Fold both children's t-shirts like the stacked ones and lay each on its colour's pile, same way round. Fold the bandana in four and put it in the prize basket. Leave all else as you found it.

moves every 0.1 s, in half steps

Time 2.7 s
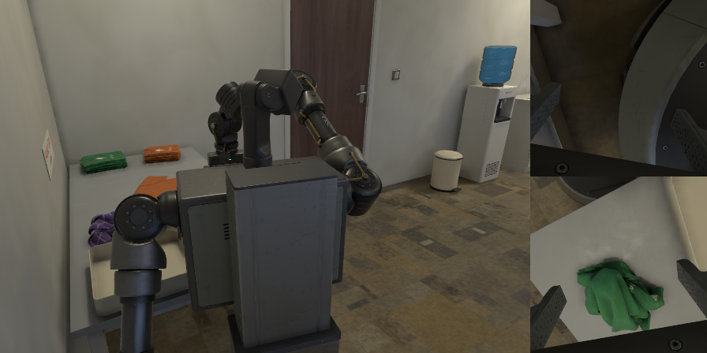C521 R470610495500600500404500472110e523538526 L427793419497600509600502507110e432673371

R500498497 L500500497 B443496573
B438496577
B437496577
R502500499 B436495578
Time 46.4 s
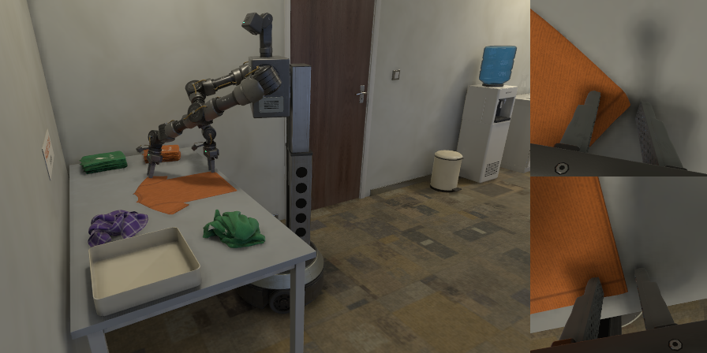C521 R424669714500600500455500590033e403566760 L342668696472595485455501589037e422582678

L501506498496500507500
hold
R500504500 L501508498
hold
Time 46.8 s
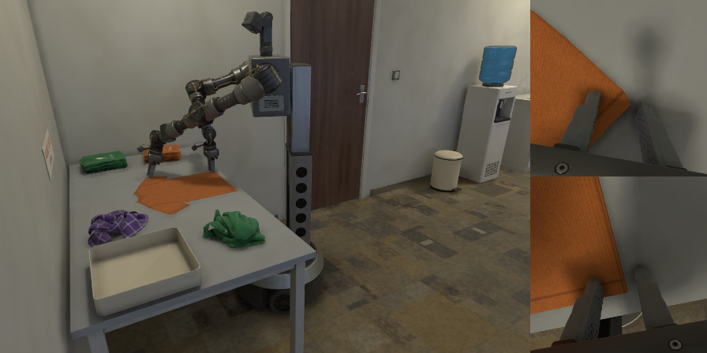C521 R424669714500600500456500590033e403566760 L342668696469594483455502589037e423582679

R498506499
R498504499500498500495 L501508498502500501495
L502508496
R501504498500500500491 L503508495501500498490
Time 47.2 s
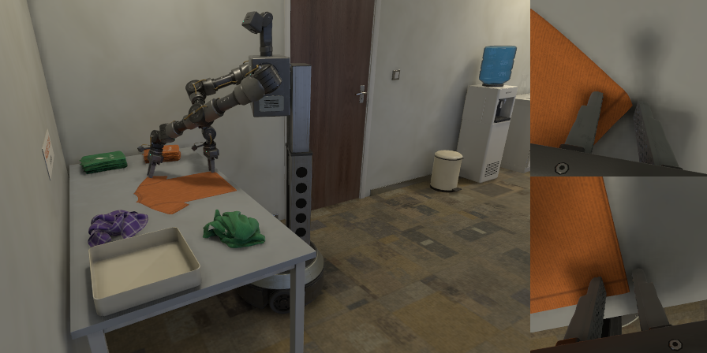C521 R424669713500600500455500589024e403566760 L342668696469593483455501589027e423583677

R502504496 L504508493501500498500
R502506496501500498495 L503508495501500498495
R502504496 L504508493
R502504496502500501496 L504508493502500501494
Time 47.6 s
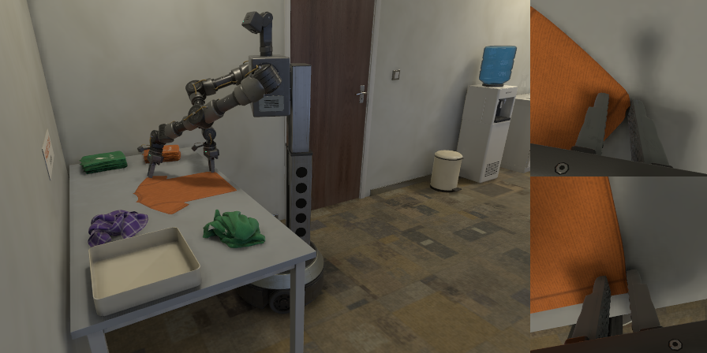C521 R424669713501600500455500589015e403566759 L342668695469594483455501589016e423585675

R503504495 L505508491
R502504496500500500495 L506508494500500500495
R500506496 L505510491
R500504496 L504510493501500498497
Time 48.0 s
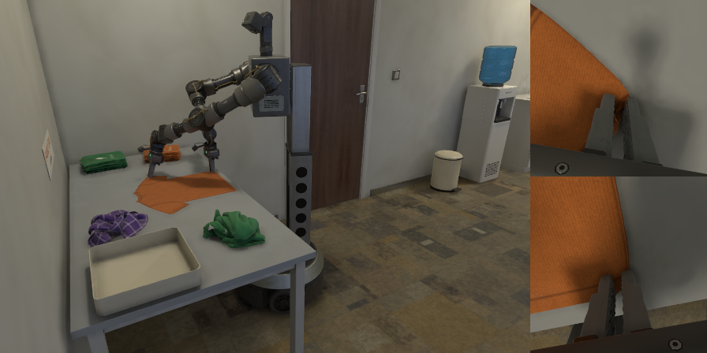C521 R425669712500600500455500589009e403566758 L343668694469593483455501589006e423588671

R501504494500500500497 L505508491
R501506494 L507508492501500498495
R500506496502500501495 L505510491
R502504496 L505510491
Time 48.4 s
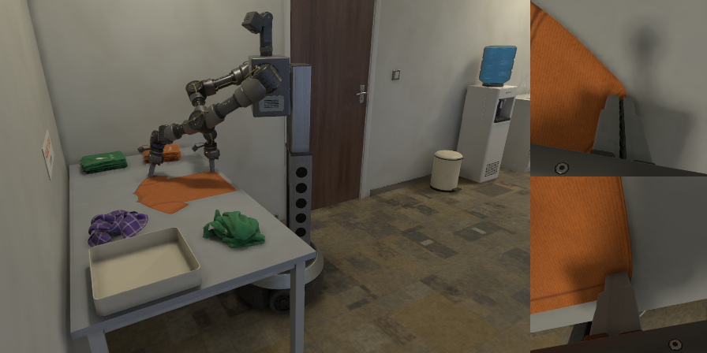C521 R425669711500600500455500589000e403566757 L343668694469594484455500589002e424590669

R502504496
hold
R499506497
L503508495
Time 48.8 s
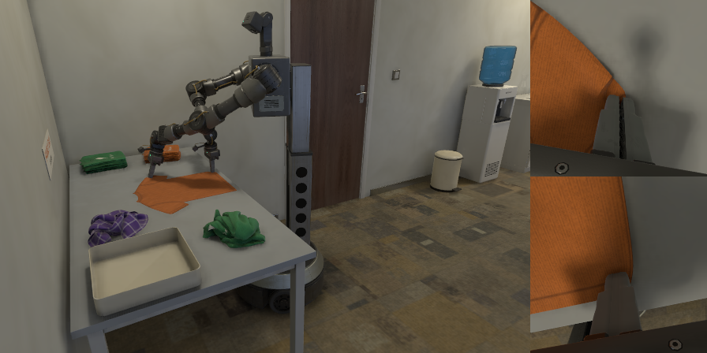C521 R425669711500600501455499589000e404566756 L344668693469594484455501589002e424591668

hold
hold
R498500499
R498492499
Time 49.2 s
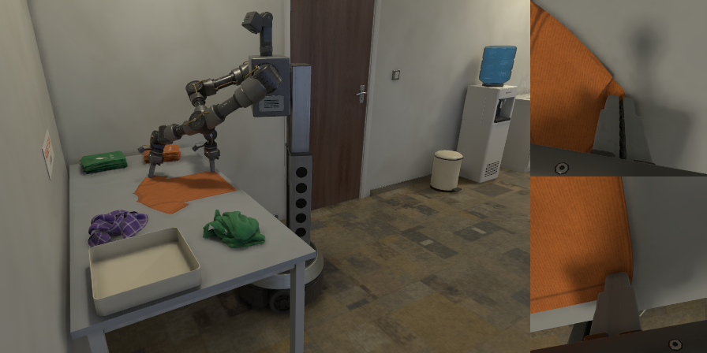C521 R425669711500600501455499589000e404566757 L344668693469594484455501589002e424591668

R498486499498500499528
R496488498
hold
hold
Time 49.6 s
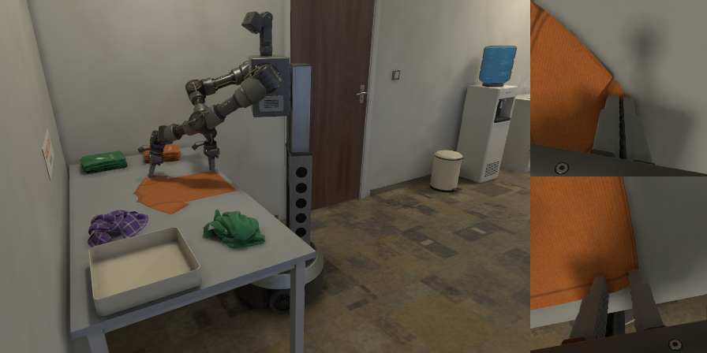C521 R425667710500600500455500589028e403565757 L344668693469594484455501589002e424591668

R500502500
hold
hold
hold
R501506498
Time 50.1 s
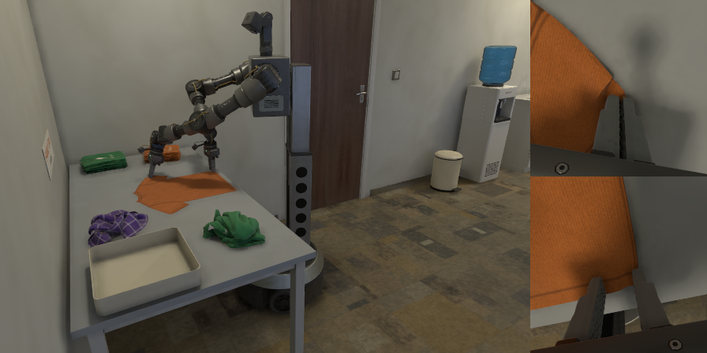C521 R425667711500600500455500589028e403565757 L344668693469594484455501589002e424591668

R502512496
hold
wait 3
R498502499
R498506499
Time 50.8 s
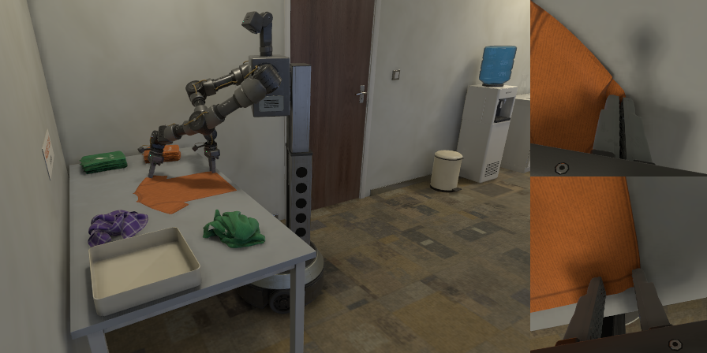C521 R425668710500600500455500589028e404566757 L344668693469594484455501589002e424591668

R498508499
R500508500
hold
R498506499500500500496
hold
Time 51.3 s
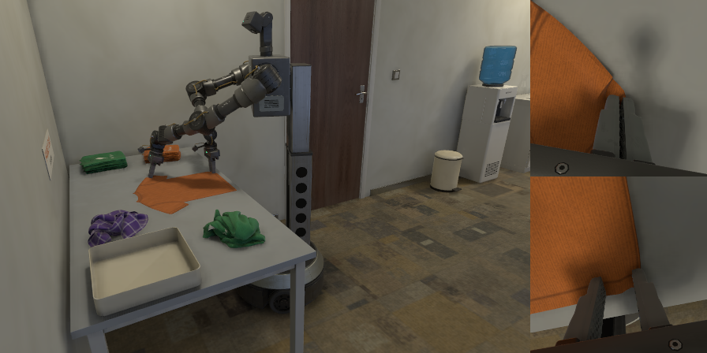C521 R425669710500600500455500589028e404566757 L344668693469594484455501589002e424591668

R499506497500500500492
R501506498
R501506498500500500496
hold
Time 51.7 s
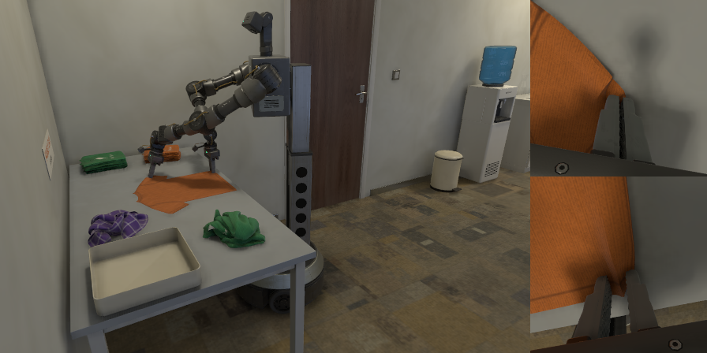C521 R425669710500600499455501589016e404567757 L344668693469594484455501589002e424591668

R501506498500500500496
hold
R501506498502500501497
R502506496
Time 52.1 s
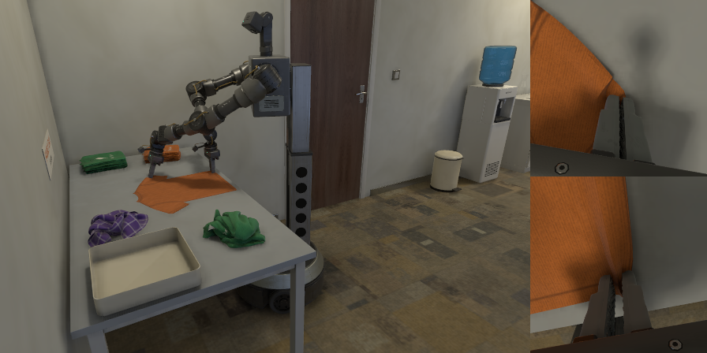C521 R426669709500600499455501589010e404567756 L344668693469594484455501589002e424591668

R502506496500500500497
hold
R501506498
R502506496
